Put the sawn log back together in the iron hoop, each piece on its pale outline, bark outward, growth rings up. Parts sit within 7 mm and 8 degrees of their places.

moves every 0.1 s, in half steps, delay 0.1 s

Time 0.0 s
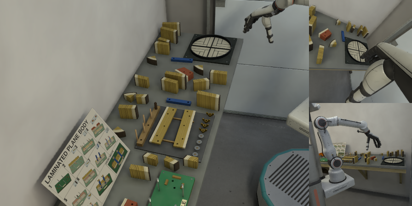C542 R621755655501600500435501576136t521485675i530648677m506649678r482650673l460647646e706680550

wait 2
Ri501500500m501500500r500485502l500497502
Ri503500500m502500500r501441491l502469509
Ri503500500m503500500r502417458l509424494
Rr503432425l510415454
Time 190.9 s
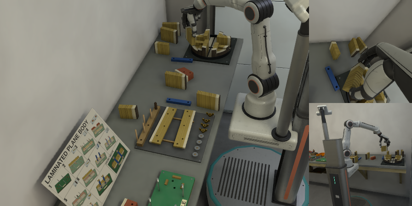C542 R537769709500600499476501597092t521510676i534624678m509622678r485561579l469559572e598681590

R583500573502534499500
R582500572502534496500
R583502571502534496500
R582504569502534499500
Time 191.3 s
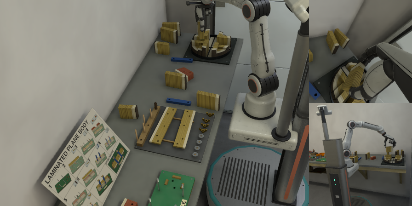C542 R554770725500600499501501600092t522510677i534624678m508622678r485561579l469559572e598684599

R582506569502534499500
R580512570502534496500
R573522563502532496500
R562530551502526499500
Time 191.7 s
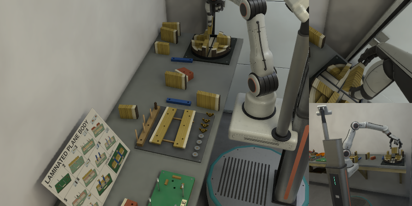C542 R571773740500600498526502597092t522510677i534624678m508622678r485561579l469559572e597689610

R541530532502518499500
R522526516
R505516504
hold
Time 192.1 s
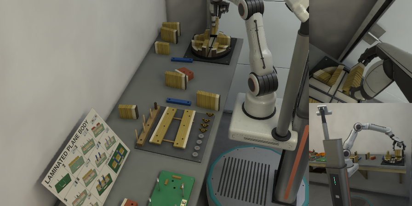C542 R577779746500600499533501594092t522510677i534624678m508622678r485561579l469559572e597692615

R499498498502502499500
hold
hold
R500496497
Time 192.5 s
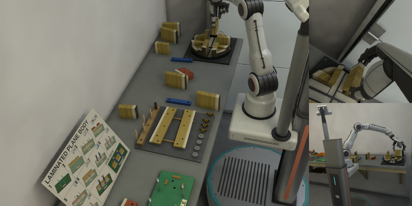C542 R577779746500600499534501594092t522510677i534624678m508622678r485561579l469559572e597692616

hold
R500494497
Rt500517499
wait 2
R499510498499498498500
R498526497
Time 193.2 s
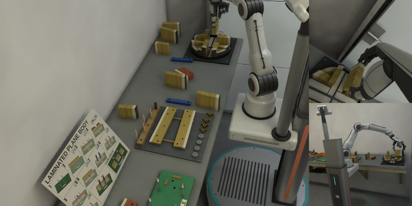C542 R577779746500600499534501594092t521510676i534624678m508622678r485561579l469559572e597692616

R499540496
R504544495
R506550495
R508552497502500499500
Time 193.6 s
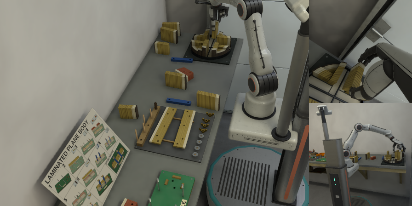C542 R577788745501600498533501594092t521510676i534624678m508622678r485561579l469559572e596693618

R507546500
R505534504
R504520505
R501514504
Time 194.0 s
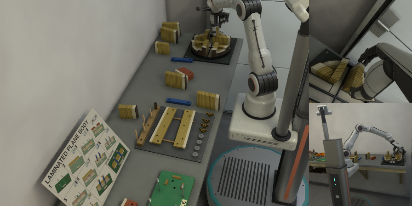C542 R578798746502600499533501594092t521510676i534624678m508622678r485561579l469559572e596695621

R500506500
hold
R500496497
hold
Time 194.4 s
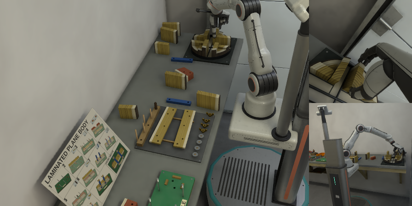C542 R578800747502600499533501594092t521510676i534624678m508622678r485561579l469559572e596696621

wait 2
Rt501509500i500495500m500496500
Rt500501500i500499500m500499500l500500501
Rt500499500i500501500m500501500l500500501
Rt500499500i500502500m500502500l501500500
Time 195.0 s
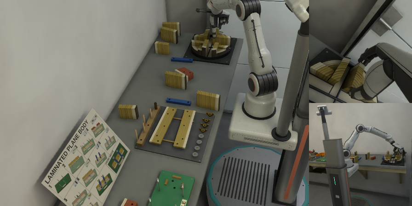C542 R578800747502600499533501594095t521508676i534625678m509623678r485561579l468559572e596696621

Rt500499500i500503500m500503500l501500500
Rt500498500i500503500m500503500
Rt500492500i500508500m500508500r500498505l501498503
Rt500493500i500505500l500498504
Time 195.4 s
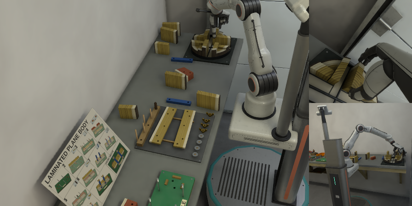C542 R578799747502600499533500594100t521506676i534629678m509626678r485561580l469559572e596696621

Rt500496500m500505500r500498510l501497508
Rl501499505
Ri499500500r500500505
Rr500500503l501500502
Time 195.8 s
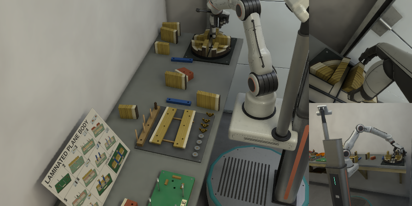C542 R578800747502600499533501594111t521500676i534633678m509632678r485558590l469556580e596696621

R500496497r500500503l501500502
Rl500500502
R500490497r500499502l500500502
R500484497
R500472497l501500502
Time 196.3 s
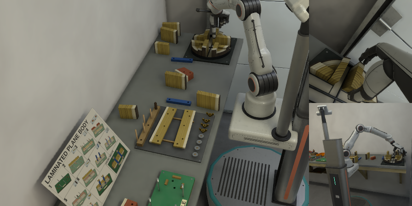C542 R578798747502600499533500594111t521500676i533633678m509632678r486557594l469556583e596695621

R500462497l501499501
R500460500
R500466500
R500478497
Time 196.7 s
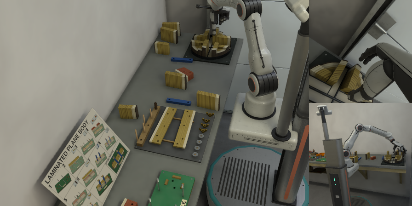C542 R578791747502600499533500594111t521500676i533633678m509632678r486557594l470555584e596694619

hold
R500498497
hold
hold
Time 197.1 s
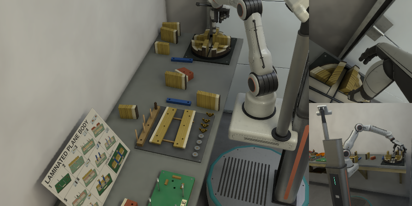C542 R578790747502600499533500594111t521500676i533633678m509632678r486557594l470555584e597694619

hold
R484496495t500504500i500497500m500497500
R466496490501500502500t500510500i500492500m500492500
R441496486502500503500t500513500i500488500m500488500
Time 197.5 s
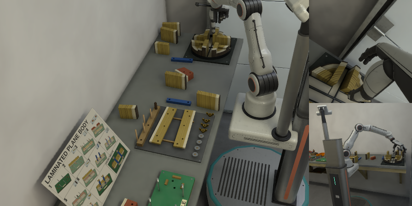C542 R575789746501600499533500594103t521505676i533629678m509629678r486557594l470555584e595694618

R424498484t500513500i500488500m500488500
R410498481501500504500t500511500i500488500m500488500
R402498480t500510500i500488500m500488500
R398494478502500506500t500510500i500488500m500488500
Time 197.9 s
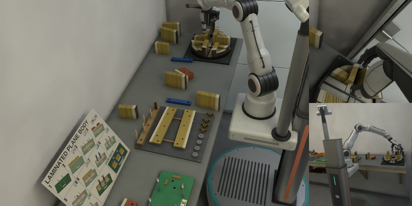C542 R559789743499600500533501594075t521518676i533615678m509614678r486557594l470555584e591694618

R399496477502500506500t500509500i500488500m500488500
R400496478502502506500t500509500i500488500m500488500
R400496478t500509500i500494500m500495500
R400496478502500506500t500509500i500495500m500495500
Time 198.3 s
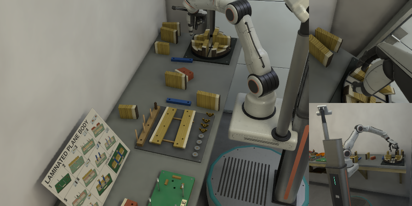C542 R533789738495600501535500594045t521532676i533598678m509598678r486557594l470555584e581698618

R402496480t500499500i500498500m500498500
R400496478502500506500t501504499i500494499m500494499r500500497l500501498
R400498478502500506500t500503500i500498500m500499500r501500500l500501500
R400500478502500506500t500505499m500498499r500500499
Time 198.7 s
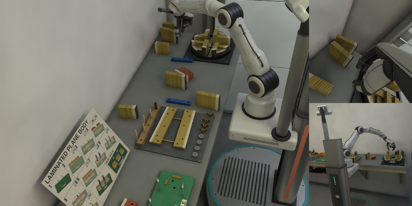C542 R511789733492600503535500594036t522537676i533594678m508594678r486557593l469556583e572703618

R402500480502500506500t500499500m500501500r500500501l501500501
R409502480502498506500t500500501
R423506482t500500501
R445510488502500503500
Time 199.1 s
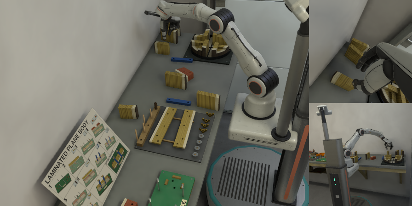C542 R493789730489599504535500594036t521537677i533595678m508595677r486557593l470556584e565708619

R467512492
R486508495
hold
R502498499500500503500
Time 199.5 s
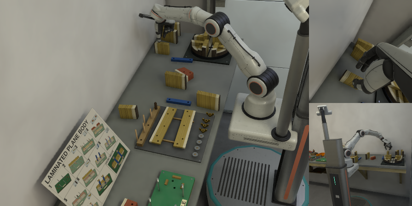C542 R487792728489599505535500594035t522538677i533595678m509595677r486557593l470556584e560713620

hold
hold
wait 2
R504498499
hold
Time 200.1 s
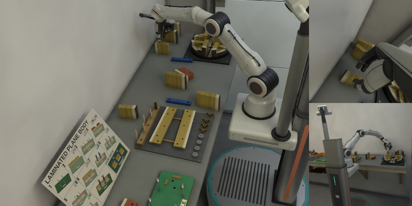C542 R487792728488599504535500594035t522538677i533595678m509595677r486557593l470556584e560712620

hold
hold
R502508499
R503522498
R503534498
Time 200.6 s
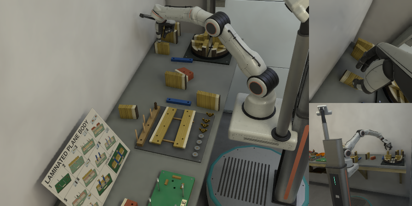C542 R487793729488599504535500594035t522538677i533595678m509595677r486557593l470556584e560713620

R502536499
R502534499
R502524499
R502510496
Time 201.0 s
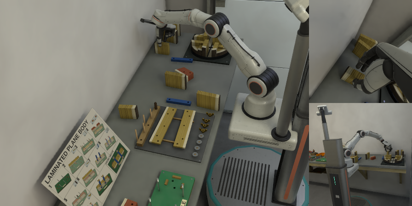C542 R487802729488599504535500594035t522538677i533595678m509595677r486557593l470556584e559714621

hold
hold
R502496499
Rt500503500i500497500m500498501
Rt500509500i500492500m500493501
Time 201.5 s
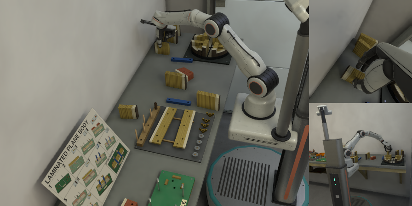C542 R487802728488599504535500594035t522538677i533595678m509595678r486557593l470556584e559714621

Rt500512500i500489500m500488500
Rt500504499i500498499m500498499
Rt501509497i499497498m500498498r500501497l500500497
Rt501516495i499495498m500495497r500500496l500500496
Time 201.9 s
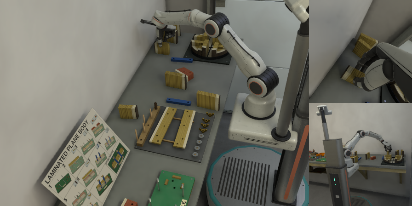C542 R487802728488599504535500594023t521544677i534588678m509589678r486557593l470556584e559714621

R502494499i499492498m500493497r500500496l501500496
R502478499t501514496r500500496l501501496
R504458499t501514496i499492498m500492497r500500496
R517432500r500501496l500501497
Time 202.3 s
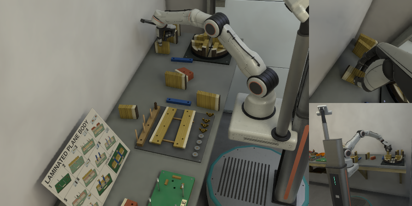C542 R487798729488599504535500594021t521546676i534588678m509589678r486557587l470557578e560713620

R537416503r500501496l500501497
R565418507
R587436508t502515496r500501496l500501497
R604454511
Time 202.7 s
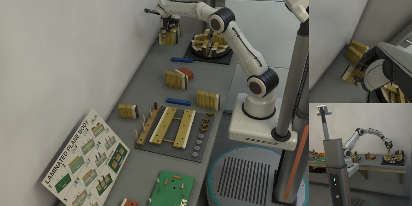C542 R497784730487599505535500594021t521546676i534588678m509588678r486558583l470558575e565707618

R608466513500498500500
R611476513r499502498l500501498
R613482512
R611488513499500498500
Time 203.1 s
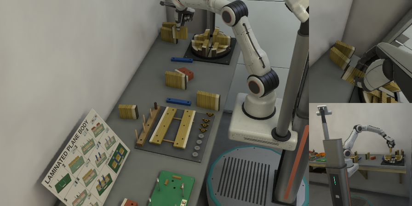C542 R523778734487599504534500594021t522546676i534588678m509588678r486560580l469559572e581694613

R611492513
R607494511
R596498510502498499500
R569504507
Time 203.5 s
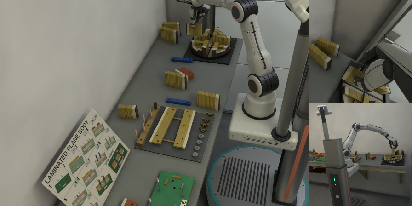C542 R546777738487599504533500594021t522546676i534588678m509588678r486560579l469560572e591690610

R542510504
R517506500
R506500498
hold
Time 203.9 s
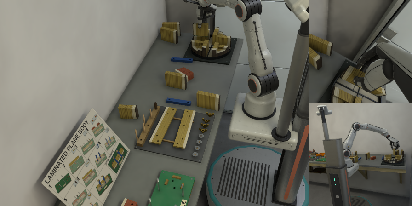C542 R552779738487599504533500595021t522546676i534588678m509588678r486560579l469560572e593689610

hold
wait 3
R498498497
hold
hold
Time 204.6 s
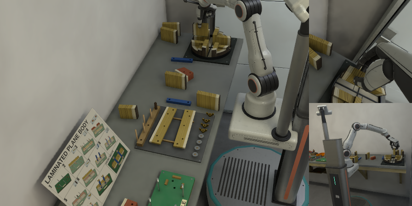C542 R552779738487599504533500594021t522546676i534588678m509588678r486560579l469560572e593690610

hold
R502510496501500502500
R503524493502502503500m499494498r500501500
R502538496
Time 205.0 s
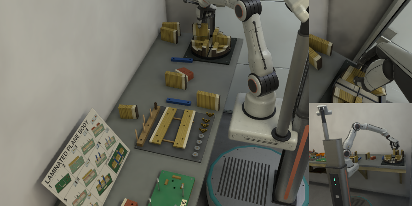C542 R551781738487599505533500594021t522546676i534588678m509588678r486560579l469560572e593690610

R502544499
R502554503
R504554505
R498546504
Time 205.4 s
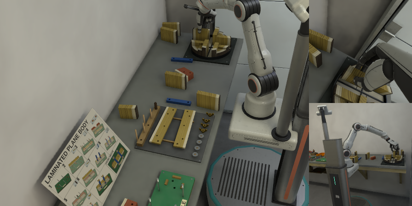C542 R552792739486599505534500594021t522546676i534588678m509589678r486561580l469559572e591692614

R492530503
R490518500
R493512497
R496506498
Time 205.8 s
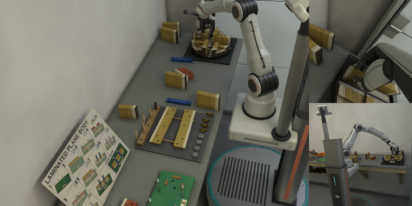C542 R550798740486599505533500594021t522546676i534588678m509589678r486561580l469559572e590694616

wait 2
Rt501508498i499496499m500497499
Rt501500500i500500501m500499500
Rt500499500i500501500m500501500
Rt500499500i500502500m500502500
Rt500499500i500502500m500503500
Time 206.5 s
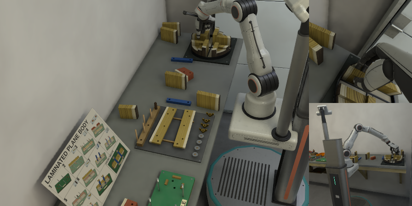C542 R550799740486599505534500594024t521544677i533590678m509590678r486561580l469559572e590694616

Rt500498500i500503500m500503500
Rt500494500i500505500m500504500r500500504l501498505
Rr500499506l500498505
Rr500495507l501497508
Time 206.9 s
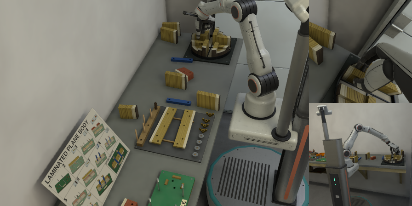C542 R550800740486599505534500594032t521540677i533594678m509594678r486560582l469558575e590694616

Rr500498507l500499505
Rr500499507l500501504
Rl501500502
R500496497r500500503l501500502
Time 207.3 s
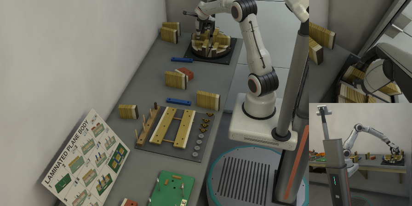C542 R550800740486599505534500594036t521538677i533595678m509595678r486557592l469557582e590694616

R500494497
R500486497r500500501l500499502
R500472497
R490460483
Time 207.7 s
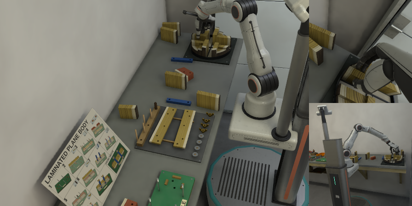C542 R550797740486599505534500594036t521538677i533595678m509595678r486557594l469556584e590693615

R470454455502498499500l501500501
R451462429500498497500
R441478415499498498500
R436492408498496497500
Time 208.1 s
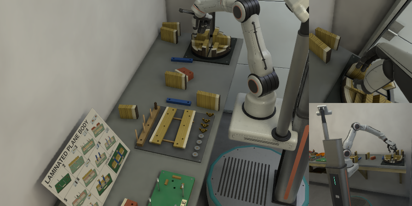C542 R541789727487599506533499595036t521538677i533595678m509595678r486557594l470556585e590688606

R435496407498496497500
R432498406496496498500
R432500406496496498500
R435500407496496498500
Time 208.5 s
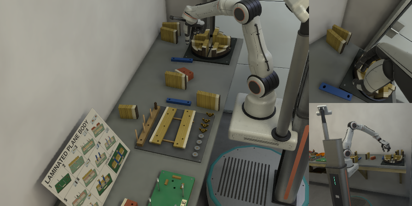C542 R527789707489599505530498595036t521538677i533595678m509595678r486557594l470556585e588685596

R434498405496496498500
R435498407496496498500
R433500408496496498500
R433500408496496498500
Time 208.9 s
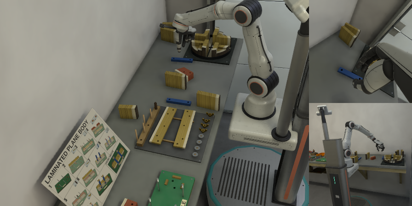C542 R515788689491599504528499596036t521538677i533595678m509595678r486557594l470556585e587684591

R435500407498496497500
R435500407498496497500
R433500408496496498500
R434498409496496498500
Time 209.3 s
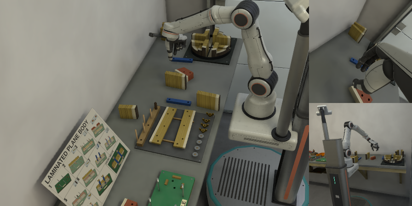C542 R499788667493600504526498597036t521538677i533595678m509595678r486557594l470556585e583684585

R433498408496496498500
R435500407496496498500
R433500408497496500500
R434500409497496500500
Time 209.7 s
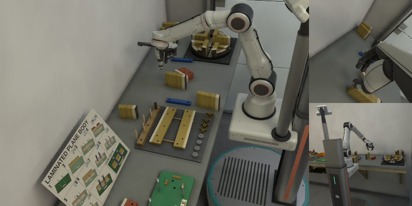C542 R485788647495600503524498597036t521538677i533595678m509595678r486557594l470556585e576685581

R435498407496496498500
R436498408496496498500
R433498408496494498500
R434500409
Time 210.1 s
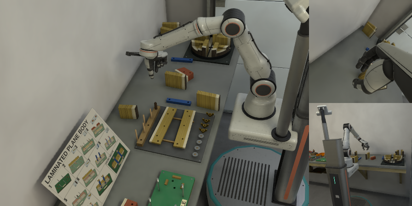C542 R471788627497600502521499598036t521538677i533595678m509595678r486557594l470556585e567689577

R434500409498496497500
R436498408
R436498408497496500500
R435500411497496500500
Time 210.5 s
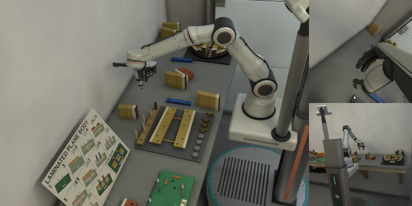C542 R457788607499600502519499598036t521538677i533595678m509595678r486557594l470556585e556696571

R435502411496496498500
R438504414497496500500
R441506419499496498500
R454510437
